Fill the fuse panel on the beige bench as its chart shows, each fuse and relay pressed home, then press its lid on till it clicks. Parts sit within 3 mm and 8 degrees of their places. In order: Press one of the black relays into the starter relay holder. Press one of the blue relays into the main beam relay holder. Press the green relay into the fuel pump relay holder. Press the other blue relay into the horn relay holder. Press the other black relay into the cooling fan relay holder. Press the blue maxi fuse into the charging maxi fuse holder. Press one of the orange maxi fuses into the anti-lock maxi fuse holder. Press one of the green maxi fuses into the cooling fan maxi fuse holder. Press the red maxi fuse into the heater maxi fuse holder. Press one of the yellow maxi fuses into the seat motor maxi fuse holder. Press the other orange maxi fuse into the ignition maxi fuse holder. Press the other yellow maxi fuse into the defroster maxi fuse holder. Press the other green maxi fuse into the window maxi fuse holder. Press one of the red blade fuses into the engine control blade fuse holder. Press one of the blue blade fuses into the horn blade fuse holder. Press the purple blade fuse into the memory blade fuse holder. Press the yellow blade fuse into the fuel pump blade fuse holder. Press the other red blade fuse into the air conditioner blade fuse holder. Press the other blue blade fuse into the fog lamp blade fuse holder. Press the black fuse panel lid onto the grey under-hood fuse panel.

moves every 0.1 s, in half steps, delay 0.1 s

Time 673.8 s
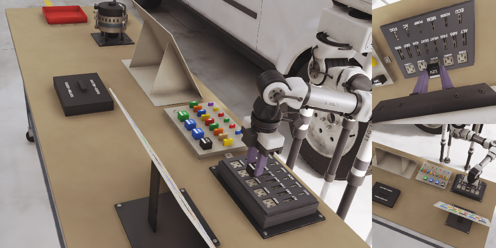C532 R557656453500600500541500409027e646612468

R500500500500498500500
hold
hold
R499504497
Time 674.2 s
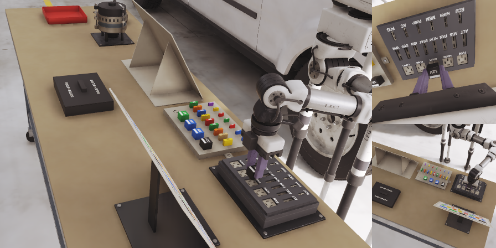C532 R557656453500600500542500409027e646612468

R499508497
R499514497
R500516500
R500520500
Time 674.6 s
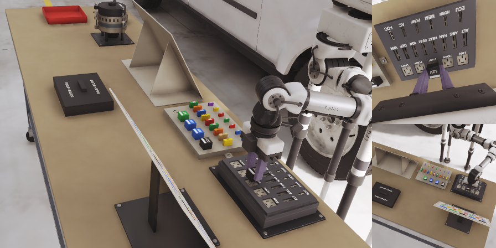C532 R557659452500600500542500409027e646613468

R500522500
R500522500
R500526500
R500524500
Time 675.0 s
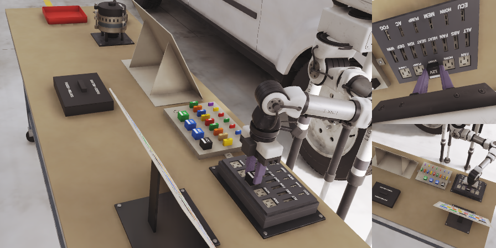C532 R557661452500600500542500409027e646615468

hold
hold
R500508500
R500502500500500500510
R500500500500500500508
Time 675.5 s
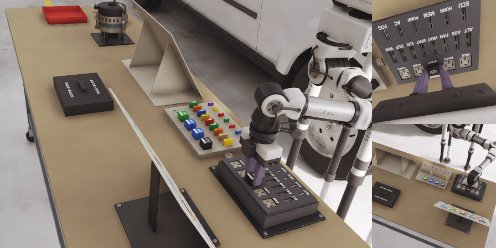C532 R557662452500600500542500409027e646615468

hold
hold
hold
hold
R500488500
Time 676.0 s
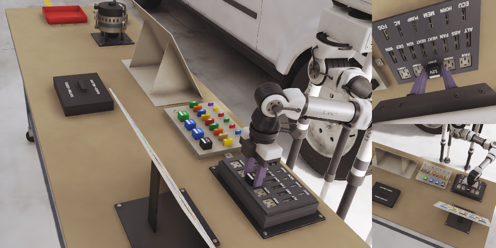C532 R557662452500600500542500409035e646615468

R499478502500498500500
R493476512500484500500
R487480525500470500503
R476486542500464500500
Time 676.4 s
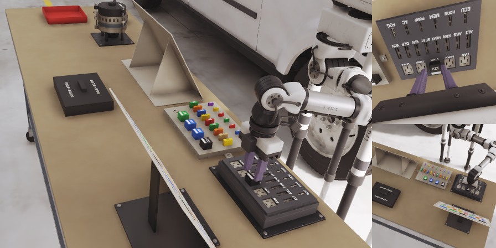C532 R555657456500600500555500416035e645612468

R470494552500464500500
R468500558500462500500
R467502559500462500500
R467500559500464500500
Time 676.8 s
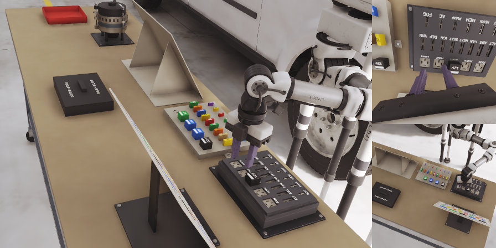C532 R548657469500600499576500435038e639609468

R467500559500464500500
R467500559502462501500
R467500559502462501500
R468500560501464498500
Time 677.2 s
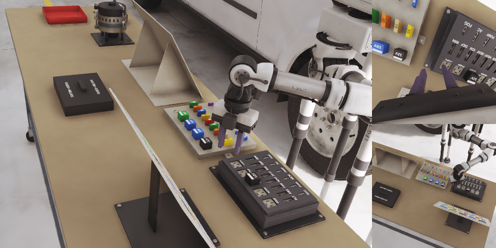C532 R541657480500600500590500456038e631606468

R467500559500464500500
R467500559500462500500
R467500559500462500500
R467500559500462500500
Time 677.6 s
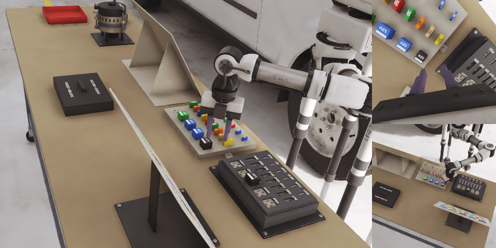C532 R533657495500600500599500486038e622603469

R467502559500462500500
R468506558500464500500
R468510556502464501500
R473514547502462501500
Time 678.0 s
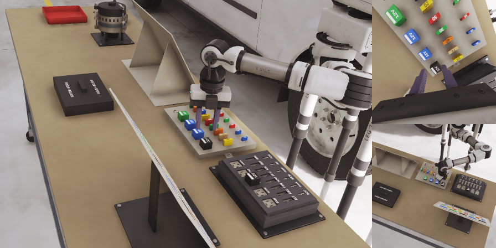C532 R527658506500600500599500511038e611600471

R480520537500462500500
R488524523499464502500
R494522511499466502500
R499512502500478500500
